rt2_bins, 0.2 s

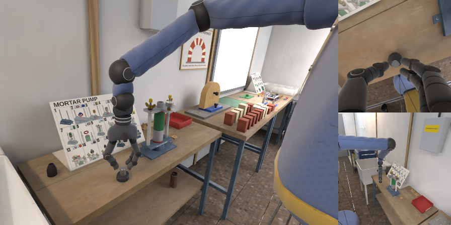R 679 2 72, 0 0 -100, -43 -90 0, 27, tips 0 -25 177, 15 24 178, -15 24 179. Base. Camera 149 402 528, 59 -74 -33, -76 -65 9

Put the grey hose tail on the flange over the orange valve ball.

0 128 128 117 128 128 128 210 128 128 128 128 128 128 128 128 128 128 128 128
